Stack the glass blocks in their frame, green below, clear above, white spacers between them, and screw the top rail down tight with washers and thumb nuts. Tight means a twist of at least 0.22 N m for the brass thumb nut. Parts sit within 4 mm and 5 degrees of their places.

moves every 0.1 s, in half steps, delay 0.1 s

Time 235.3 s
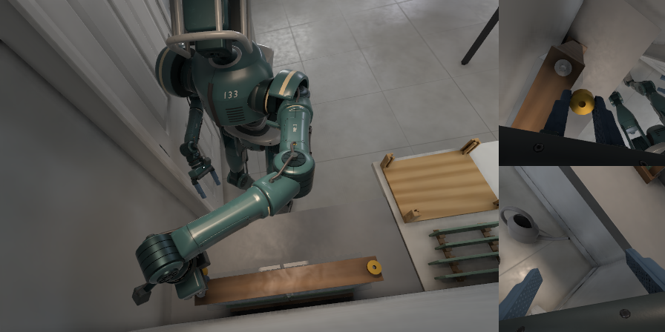C560 R415761364534569436467445423110e402717473 L446656264500600500458500591029e502623309

L503510466
L502506482
hold
hold
hold
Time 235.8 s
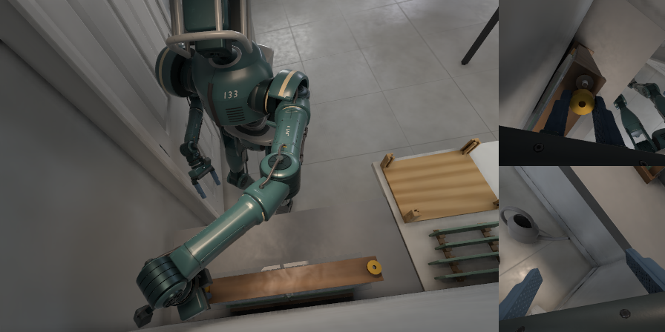C560 R415761364534569436467445423110e402717473 L447659257500600500458500591029e496625309

hold
L492500499
L484504495
L481508494
L485508493
L492508495
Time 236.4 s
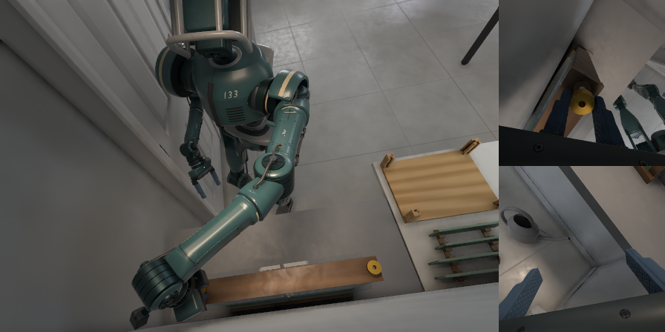C560 R415761364534569436467445423110e402717473 L444660256500600500458500591029e492625310

L498510498
L500510500
L500508500
hold
hold
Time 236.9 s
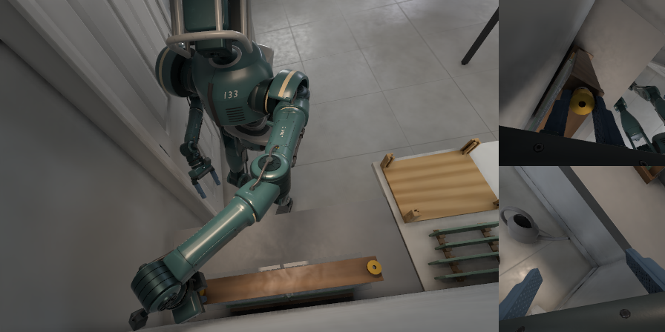C560 R415761364534569436467445423110e402717473 L443661255500600499458500591029e491626310

L500506500502500500500
L500508500
L500506502
L500506504
hold
L500504502
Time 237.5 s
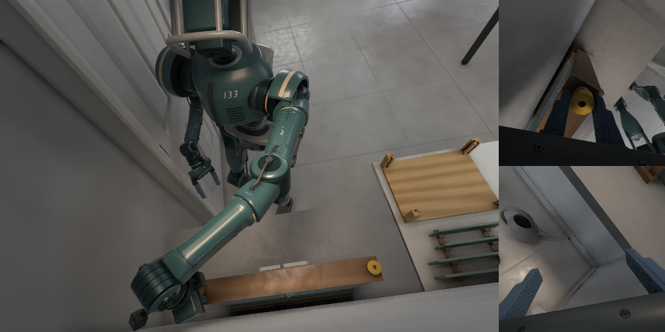C560 R415761364534569436467445423110e402717473 L443661255499600500458500591029e491626310

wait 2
L502506500
hold
L502506502
L502506504
L500506504
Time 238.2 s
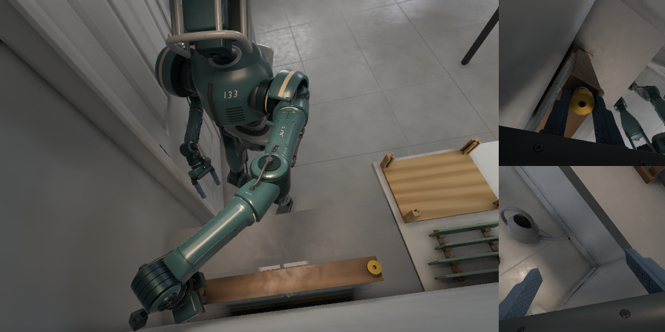C560 R415761364534569436467445423110e402717473 L443661255499600500458500591029e491626310

hold
L500506500
hold
L500504500
hold
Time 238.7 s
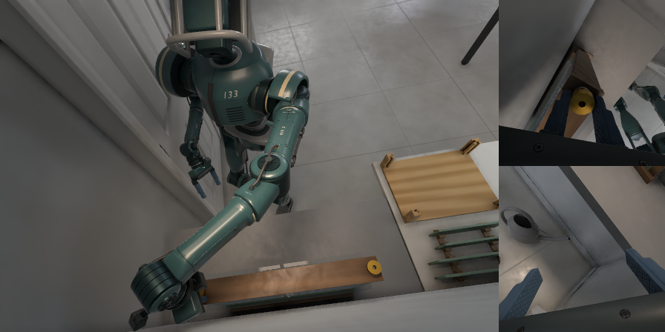C560 R415761364534569436467445423110e402717473 L443661255499600500458500591029e490626310

L500504502
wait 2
L502506500
L502506498
hold
L500506500
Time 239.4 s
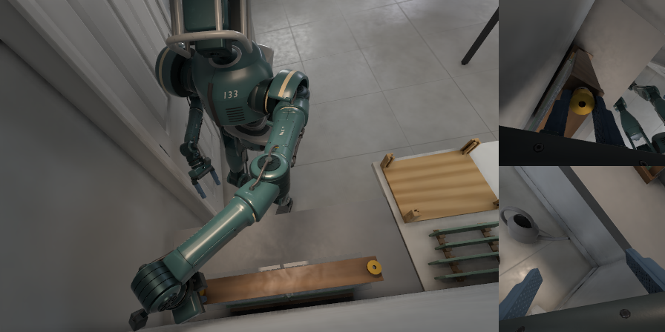C560 R415761364534569436467445423110e402717473 L443661255499600500458500591029e490626310

L500506502
L500506504
hold
hold
L500504502
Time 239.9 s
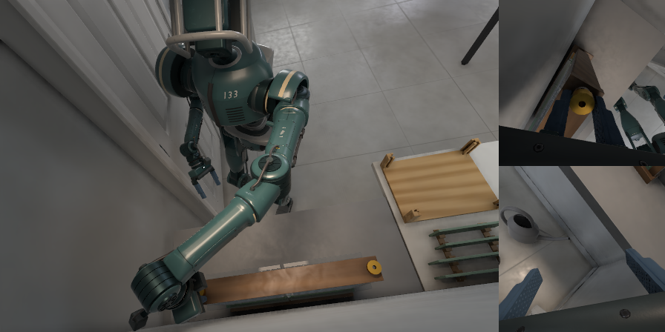C560 R415761364534569436467445423110e402717473 L443661255499600500458500591029e491626310

hold
hold
L502506500
L504506498
hold
L504508500
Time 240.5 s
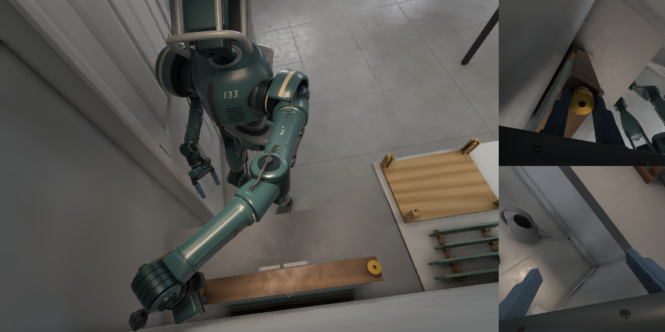C560 R415761364534569436467445423110e402717473 L443661255499600500458500591029e490626310

L502508504
L503506506
L501506506
L499506506
hold
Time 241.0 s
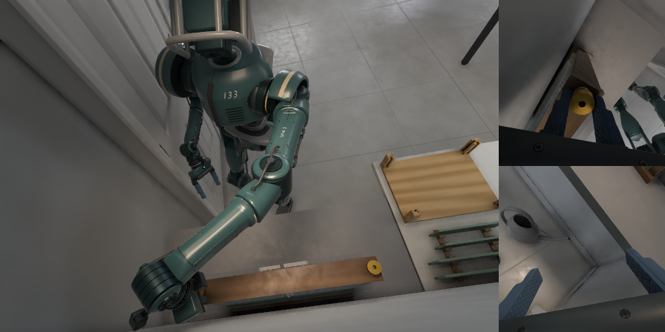C560 R415761364534569436467445423110e402717473 L443661255499600499458500591029e491626310

L498506504
L498506500
L498506498
L500504498
hold
L500504500
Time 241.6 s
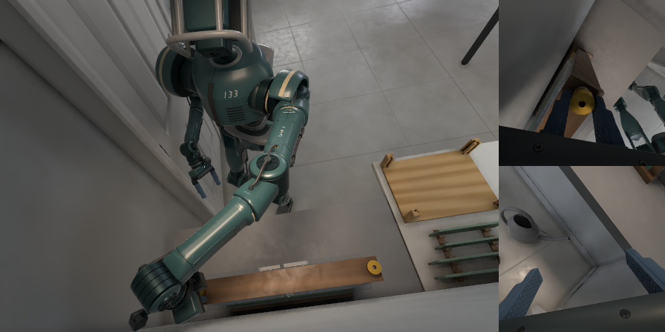C560 R415761364534569436467445423110e402717473 L443661255500600500458500591029e490626310

L500504502
hold
hold
L500500500500500500500
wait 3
L500502500502548500505
L500504502502596500500
